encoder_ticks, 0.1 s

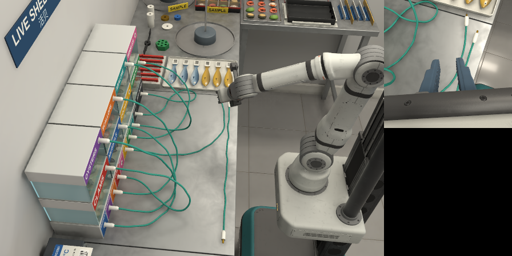R joints 7 -14 133 -46 47 86, 404 -160 168, 29 -56 -77, -91 -42 -3, 24. Torso joints 377. Base. Camera 423 950 1181, 6 -68 -73, -99 -10 1
2128,1888,3556,1529,2586,3031,24,377,0,0,2048

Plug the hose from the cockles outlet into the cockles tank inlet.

2217,1941,3567,1479,2522,3055,24,377,0,0,2048
